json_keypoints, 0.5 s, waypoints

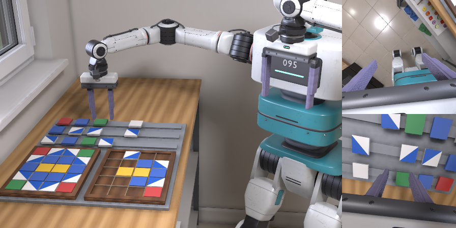R 413 -614 62, 0 1 -100, 61 -79 -1, 57. L 295 79 283, 0 0 -100, 0 -100 0, 128. Base. Camera 1394 681 787, -66 -63 -41, -68 73 -2
{"right": {"points": [413.7, -615.1, 182.1, 389.8, -583.7, 62.4, 436.8, -644.8, 61.8]}, "left": {"points": [294.8, 79.4, 402.9, 294.8, 5.2, 283.1, 294.7, 153.2, 282.8]}, "base": [0.0, 0.0, 0.000]}

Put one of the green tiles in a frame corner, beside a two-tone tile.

{"right": {"points": [404.1, -641.9, 171.6, 380.6, -611.4, 51.6, 427.6, -672.5, 51.7]}, "left": {"points": [294.8, 79.4, 403.1, 294.9, 5.2, 283.2, 294.7, 153.2, 282.9]}}
